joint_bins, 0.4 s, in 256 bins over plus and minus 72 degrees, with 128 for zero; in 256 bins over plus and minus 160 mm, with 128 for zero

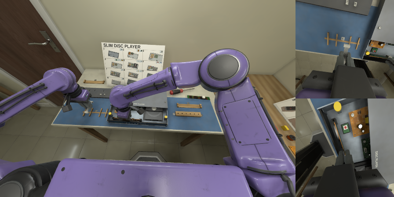R joints 118 -10 63 94 -42 -70 26, 356 125 55, 1 0 -100, 99 -13 1, 9. L joints 100 88 83 128 -50 -113 75, 386 346 113, 0 0 -100, -3 -100 0, 11. Torso joints 665. Base. Head 2 55. Camera 122 4 590, 57 2 -82, 4 -100 0

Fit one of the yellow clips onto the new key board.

153 152 109 159 135 146 177 26 127 115 127 133 126 133 142 0 128 128 128 128 128 128
